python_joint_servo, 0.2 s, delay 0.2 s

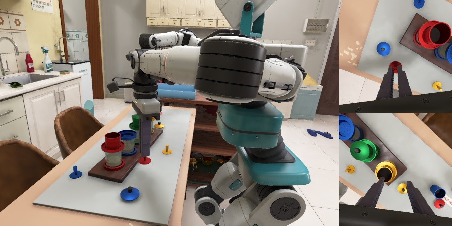R joints 113 38 -105 102 -73 85 36, 449 -161 175, 0 0 -100, 42 -91 0, 61. L joints 106 56 -103 119 -82 86 -93, 395 232 127, 0 0 -100, 42 -91 0, 10. Torso joints 282. Base. Camera 300 789 439, 4 -95 -32, -100 -6 4
right.servo_j([1.971, 0.658, -1.840, 1.784, -1.266, 1.488, 0.636])
right.gripper.move(0.061)
left.servo_j([1.850, 0.973, -1.800, 2.074, -1.436, 1.497, -1.625])
left.gripper.move(0.010)
torso.move(0.282)
base.move(0.000, 0.000, 0.000)

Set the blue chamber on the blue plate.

right.servo_j([1.947, 0.874, -1.887, 1.773, -1.341, 1.502, 0.417])
right.gripper.move(0.065)
left.servo_j([1.930, 0.802, -1.754, 1.842, -1.314, 1.580, -1.686])
left.gripper.move(0.008)
